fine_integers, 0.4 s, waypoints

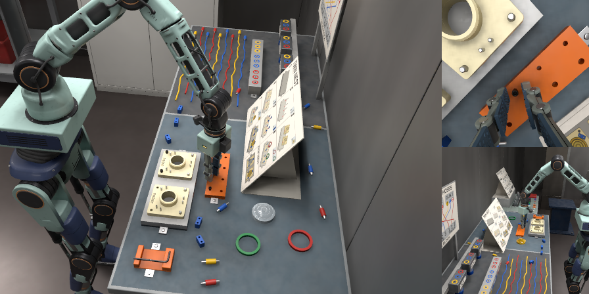R 522 -32 43, -1 0 -100, 50 86 -1, 22. Base. Camera 589 -889 1001, -4 71 -70, 99 9 4
52202,-3204,4287,-8194,-30233,108,2218,0,0,0

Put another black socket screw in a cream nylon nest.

52197,-3207,4278,-8186,-30235,107,134,-20,-5,1
